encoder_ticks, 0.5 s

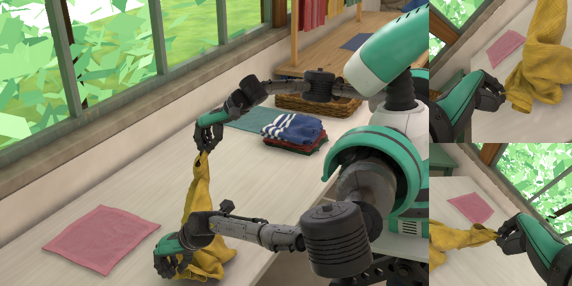R joints 96 8 -74 95 47 -89 66, 514 126 267, 14 3 -99, 96 25 15, 0, tips 15 46 121, 21 58 125, 4 55 124, -13 52 122, -27 54 109. L joints 51 108 -62 124 70 -31 31, 425 408 98, 5 -1 -100, -100 5 -5, 0, tips 17 -45 122, 21 -59 126, 4 -55 124, -13 -52 122, -28 -54 110. Torso joints 236. Base. Camera -175 1086 880, 51 -73 -45, -84 -54 -7
3142,2138,1208,3127,2582,1031,2800,0,15,46,121,21,58,125,4,55,124,-13,52,122,-27,54,109,2623,3272,1340,3464,2844,1697,2406,0,17,-45,122,21,-59,126,4,-55,124,-13,-52,122,-28,-54,110,236,0,0,2048

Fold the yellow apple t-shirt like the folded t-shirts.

3171,2214,1261,3197,2597,1010,2772,0,18,64,112,20,42,119,5,50,122,-13,52,122,-27,54,109,2685,3302,1429,3429,3151,1654,2101,0,18,-66,112,20,-41,119,4,-49,122,-13,-51,122,-27,-53,110,236,0,0,2048
